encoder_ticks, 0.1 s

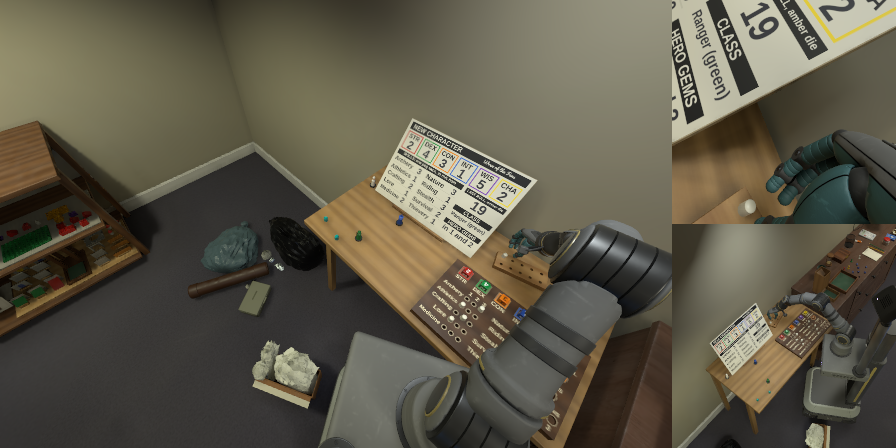R joints 22 42 -10 91 -117 -27 97, 553 -207 834, -1 1 -100, 100 3 -1, 19, tips 12 23 105, 20 55 106, 5 56 106. Torso joints 518. Base. Camera 11 181 1482, 58 19 -80, 31 -95 0
2303,2531,1935,3087,718,1735,3157,19,12,23,105,20,55,106,5,56,106,518,0,0,2048

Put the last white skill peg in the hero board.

2301,2597,1946,3034,744,1770,3156,20,13,23,105,21,55,106,5,56,106,518,0,0,2048
